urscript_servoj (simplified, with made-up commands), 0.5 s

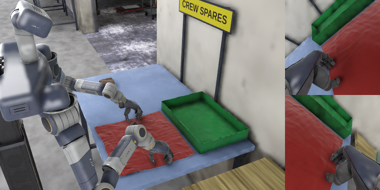R joints 68 40 -98 107 15 -70 44, 471 -190 815, 1 -1 -100, 100 -3 1, 41, tips 15 19 124, 21 75 125, 4 75 125, -12 75 122, -28 78 109. L joints 59 48 -100 105 18 -68 52, 482 159 814, 1 0 -100, -100 3 -1, 41, tips 15 -19 124, 21 -75 125, 4 -75 125, -13 -75 121, -27 -77 109. Torso joints 571. Base. Camera 42 -1022 1724, 33 79 -51, 91 -40 -2
right: servoj([1.1812, 0.7038, -1.7127, 1.8731, 0.2595, -1.2249, 0.7651])
right: rq_move(146)
right: set_thumb([0.015, 0.019, 0.124])
right: set_index([0.021, 0.075, 0.125])
right: set_middle([0.004, 0.075, 0.125])
right: set_ring([-0.012, 0.075, 0.122])
right: set_little([-0.028, 0.078, 0.109])
left: servoj([1.0249, 0.8334, -1.7392, 1.8278, 0.3217, -1.1823, 0.9045])
left: rq_move(145)
left: set_thumb([0.015, -0.019, 0.124])
left: set_index([0.021, -0.075, 0.125])
left: set_middle([0.004, -0.075, 0.125])
left: set_ring([-0.013, -0.075, 0.121])
left: set_little([-0.027, -0.077, 0.109])
set_torso([0.571])
set_base([0.000, 0.000, 0.0000])

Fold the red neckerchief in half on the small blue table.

right: servoj([1.1756, 0.6998, -1.7148, 1.8566, 0.2564, -1.2169, 0.7650])
right: rq_move(163)
right: set_thumb([0.015, 0.023, 0.124])
right: set_index([0.021, 0.070, 0.125])
right: set_middle([0.004, 0.071, 0.125])
right: set_ring([-0.012, 0.069, 0.122])
right: set_little([-0.028, 0.073, 0.109])
left: servoj([1.0200, 0.8309, -1.7410, 1.8132, 0.3242, -1.1767, 0.9014])
left: rq_move(180)
left: set_thumb([0.016, -0.031, 0.122])
left: set_index([0.021, -0.069, 0.124])
left: set_middle([0.004, -0.071, 0.125])
left: set_ring([-0.013, -0.070, 0.121])
left: set_little([-0.027, -0.072, 0.109])
set_torso([0.569])
set_base([0.000, 0.000, -0.0002])
